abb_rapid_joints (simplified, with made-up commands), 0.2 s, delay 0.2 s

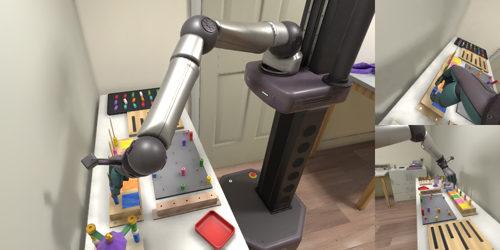R joints -14 79 45 52 92 -85 -26, 686 230 90, 34 3 -94, 10 -100 0, 12, tips 15 28 125, 15 66 126, 6 43 71, -10 40 63, -22 40 55. Torso joints 755. Base. Camera 614 699 611, -23 -78 -59, -96 29 -1
MoveAbsJ [-14.1,79.0,45.3,51.7,91.6,-84.7,-26.2], v10, fine, tool0;
g_MoveTo 11.7;
Set_thumb [14.9,27.7,124.8];
Set_index [15.5,65.8,125.6];
Set_middle [6.5,42.9,70.7];
Set_ring [-10.0,40.0,62.8];
Set_little [-21.8,40.1,54.9];
Set_torso [755.2];
Set_base [0.0,0.0,0.0];

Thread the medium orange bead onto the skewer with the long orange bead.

MoveAbsJ [-13.5,78.0,45.4,54.2,91.7,-84.9,-24.7], v50, fine, tool0;
g_MoveTo 11.0;
Set_thumb [14.9,28.6,124.8];
Set_index [15.3,66.0,125.6];
Set_middle [6.5,43.4,73.9];
Set_ring [-10.0,40.1,65.7];
Set_little [-20.6,38.4,58.6];
Set_base [-0.1,0.0,0.0];
